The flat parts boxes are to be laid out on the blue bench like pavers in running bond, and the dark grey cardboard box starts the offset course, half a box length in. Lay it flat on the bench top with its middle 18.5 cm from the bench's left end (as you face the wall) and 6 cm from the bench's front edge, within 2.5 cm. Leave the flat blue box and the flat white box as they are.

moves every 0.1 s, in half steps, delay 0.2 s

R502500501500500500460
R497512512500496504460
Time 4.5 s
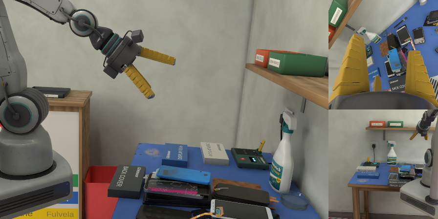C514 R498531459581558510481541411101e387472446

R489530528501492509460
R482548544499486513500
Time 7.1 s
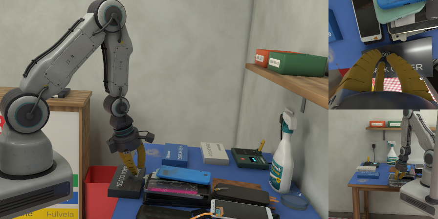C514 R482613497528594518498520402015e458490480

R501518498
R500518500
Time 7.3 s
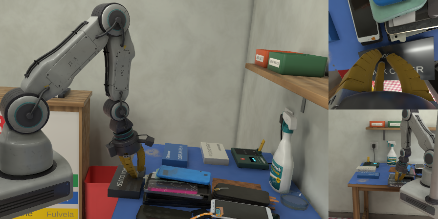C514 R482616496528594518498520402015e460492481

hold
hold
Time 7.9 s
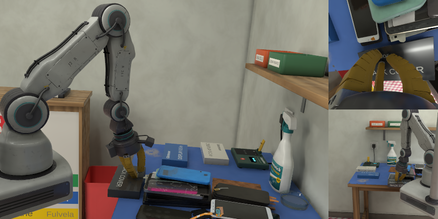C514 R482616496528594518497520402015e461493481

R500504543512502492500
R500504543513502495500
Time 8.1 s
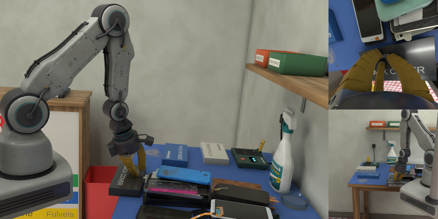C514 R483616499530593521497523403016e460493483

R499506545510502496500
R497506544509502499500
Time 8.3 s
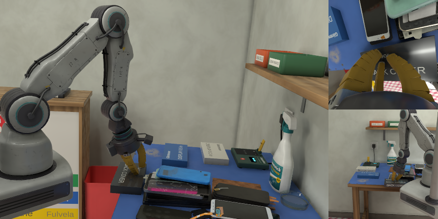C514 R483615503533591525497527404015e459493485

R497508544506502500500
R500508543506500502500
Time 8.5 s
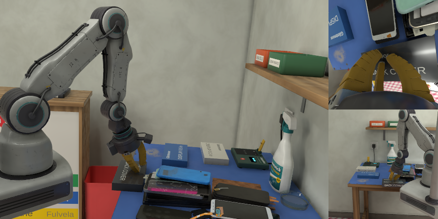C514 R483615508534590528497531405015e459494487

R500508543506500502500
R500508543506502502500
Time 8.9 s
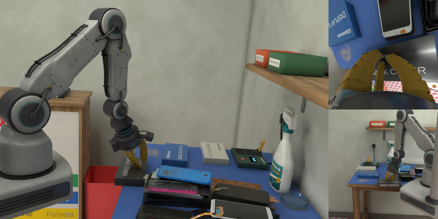C514 R484615516534589531496534406014e457495490

R498508542
R500508543506500502500
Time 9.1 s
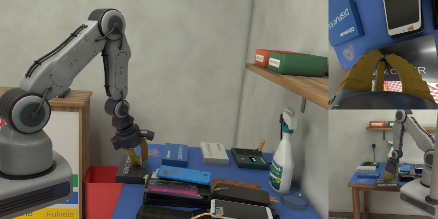C514 R484615520533589532495535407014e456495492

R500508541506502502500
R500510541
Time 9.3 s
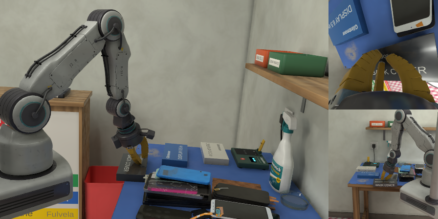C514 R484615524532589533494537407014e455496493

R499510540503500503500
R499510540503500503500
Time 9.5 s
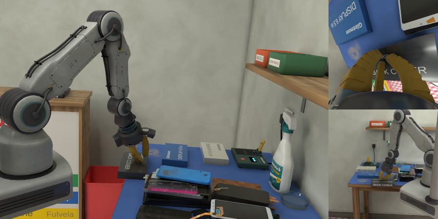C514 R485615529532588534493538408014e454497495

R500510541506502502500
R501510539
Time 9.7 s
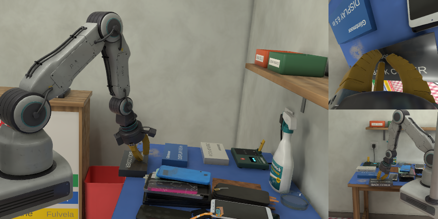C514 R485615533531588535493539408014e454497496

R505510541504500502500
R508510538
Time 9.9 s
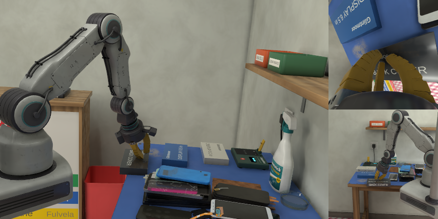C514 R485615537531588536492541409013e453498498

R515510537504502502500
R519510532
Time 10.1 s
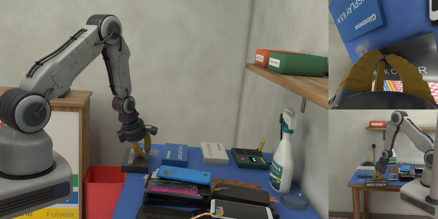C514 R486615541530588537492541409013e453499499

R525510530
R528510527501500498500
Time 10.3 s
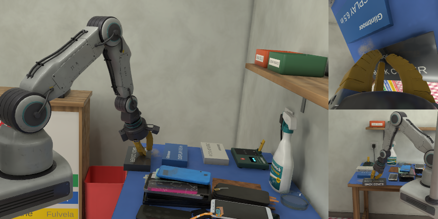C514 R488615545530588538491542410013e453501500

R528510520
R526512515
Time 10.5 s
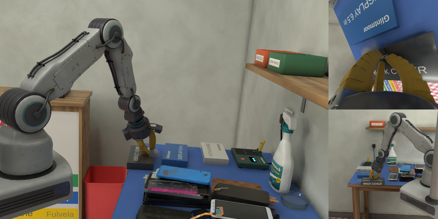C514 R491615548531587538491542410013e454502501

R521512511501502498500
R514512508
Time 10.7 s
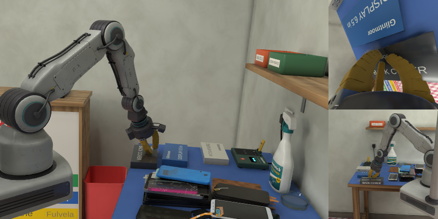C514 R494615550531587538491542410013e455503502

R507512505
hold
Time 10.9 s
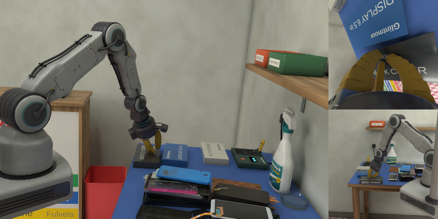C514 R496615551532587538491543410013e456504502

R500512500
hold
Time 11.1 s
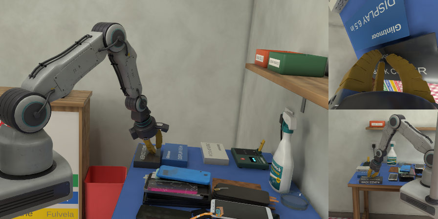C514 R497615551532587538491543410014e456505502

R500508500500500500540
R500490500500500500540
R499468497500500500540
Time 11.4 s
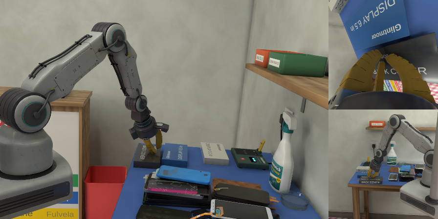C514 R497615551532587538491543410014e456505502

R494442493500500500540
R488426487500500500540
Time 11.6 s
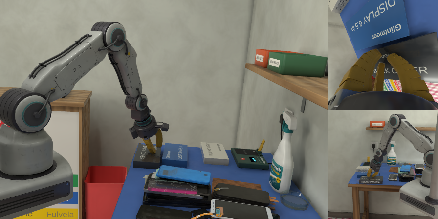C514 R497613551532587538491542410023e455504502

R484424481500500500540
R483426478499500502540
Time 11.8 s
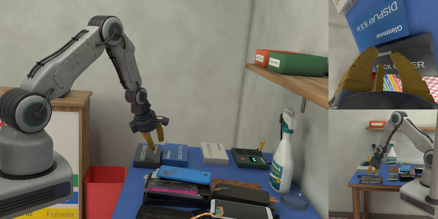C514 R496606551532587538491542410040e453500499

R481430473499500502540
R478432469499500502538
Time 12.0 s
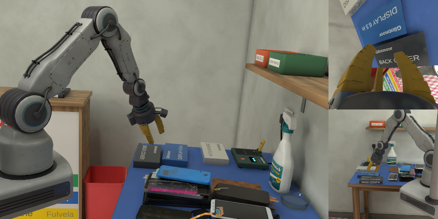C514 R494598548532587538491542410057e450494495

R476438469
R477444471499500502500
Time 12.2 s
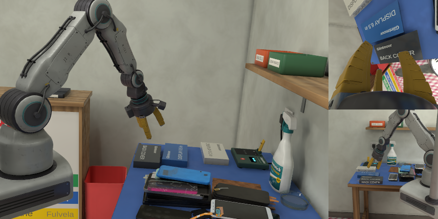C514 R492590545531587537491542410074e446488490

R481458477
R488470482
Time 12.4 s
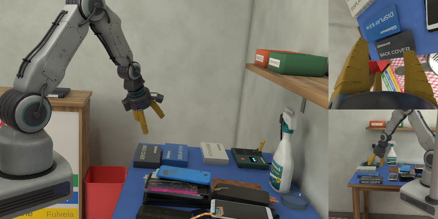C514 R489584542531587537490542410091e442483485

R494484489
hold
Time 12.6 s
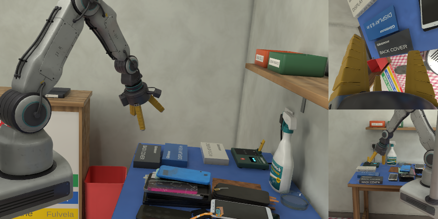C514 R487579540531588537490542410100e438480481

hold
hold
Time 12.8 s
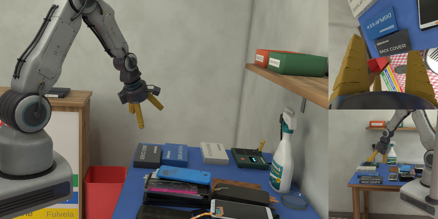C514 R486578539531588537490542410100e437479480

hold
hold
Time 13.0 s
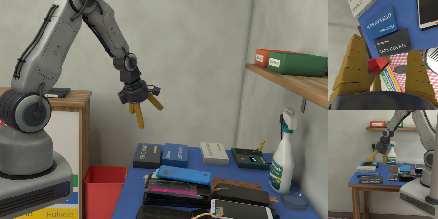C514 R486578539531588537490542410100e437479480

R503500499
hold
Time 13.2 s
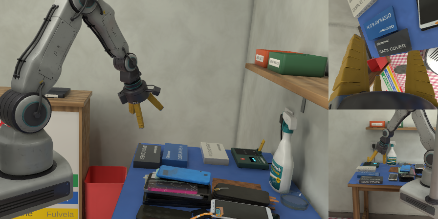C514 R486578539531588537490542410100e437479480

hold
hold
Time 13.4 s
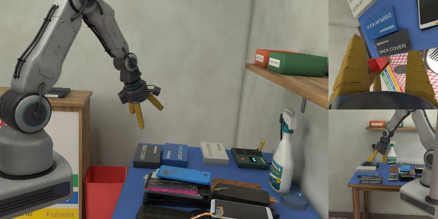C514 R487578539531588537490542410100e437479480

hold
hold
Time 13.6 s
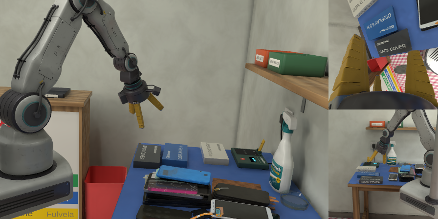C514 R487578539531588537490541410100e437479480

done
